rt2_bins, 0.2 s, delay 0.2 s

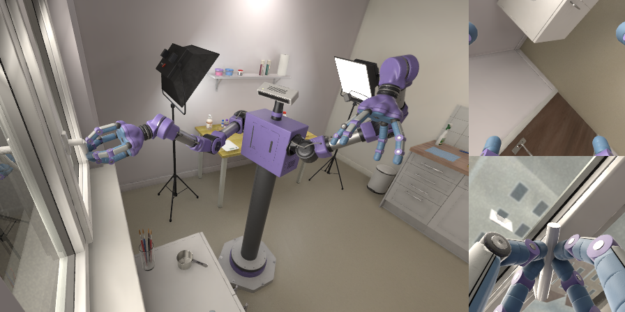R 989 -48 655, 99 3 -12, -2 100 7, 11, tips 0 -13 175, 17 7 176, 4 18 177, -13 -4 175. L 324 565 758, 43 8 -90, -26 -94 -21, 195, tips 0 110 179, 110 0 179, 0 -110 179, -110 0 179. Camera 1110 734 1065, -63 -60 -50, -73 68 11

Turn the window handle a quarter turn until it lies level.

0 127 123 136 100 133 127 255 129 128 128 128 128 128 128 127 127 128 128 128 128 128 128 128 128 128 0 128 128 128 128 128 128 128 128 128 128 128 128
